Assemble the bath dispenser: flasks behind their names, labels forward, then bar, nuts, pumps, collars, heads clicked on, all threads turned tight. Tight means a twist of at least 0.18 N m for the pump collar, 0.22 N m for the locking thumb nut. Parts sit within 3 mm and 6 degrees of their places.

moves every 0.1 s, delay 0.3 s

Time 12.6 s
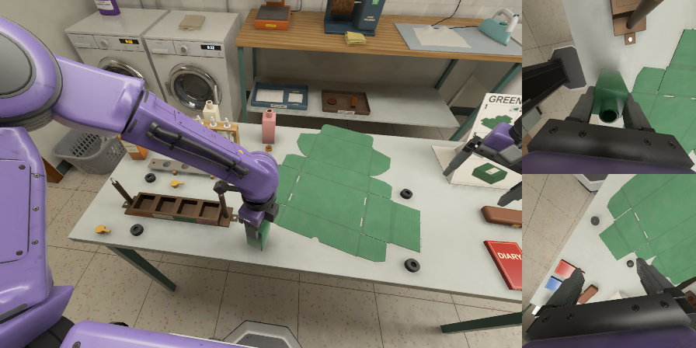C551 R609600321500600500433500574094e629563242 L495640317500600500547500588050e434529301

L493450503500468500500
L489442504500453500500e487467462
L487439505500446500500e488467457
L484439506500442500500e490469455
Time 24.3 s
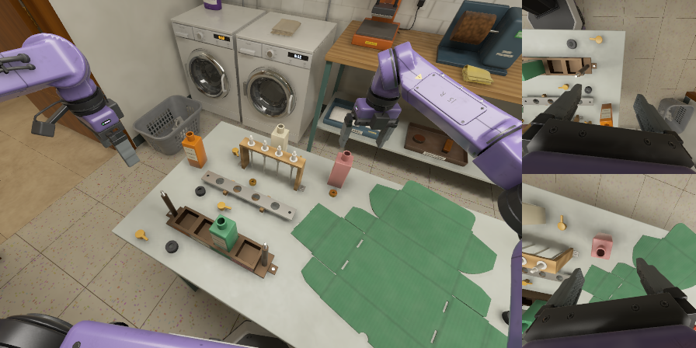C551 R566616369500600499600500490094e597568290 L411603347500600500421500561094e379538270

hold
hold
hold
hold
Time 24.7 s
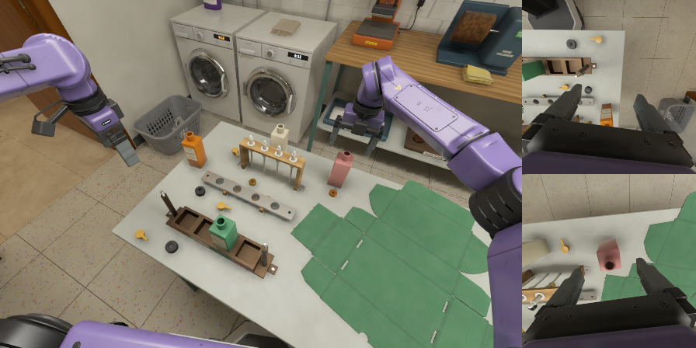C551 R562623372500600500592500462094e591573293 L411603347500600500421500561094e379538270

hold
Re500493500
R499499500e498483501
Re498477499
Re496475500
Re495475500
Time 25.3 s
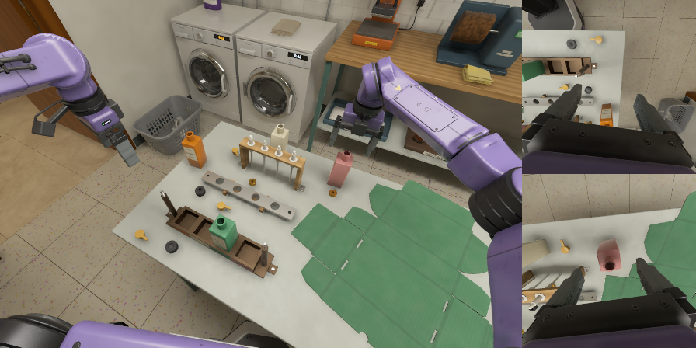C551 R563623372500600500592500461094e591573293 L411603347500600500421500561094e379538270

Re494475499
Re493478500
hold
L500500500
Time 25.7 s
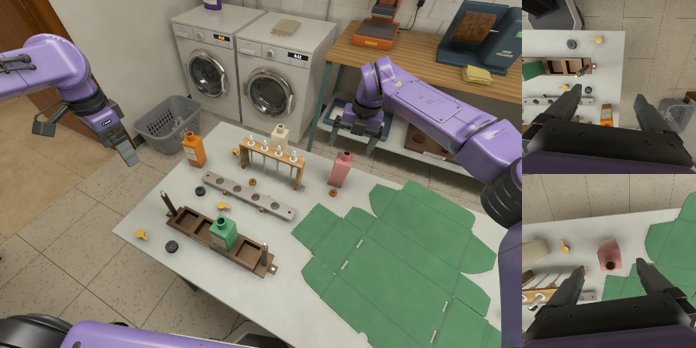C551 R562623372500600500592500462094e590565293 L411603347500600500421500561094e379538270

R501500500
hold
hold
hold
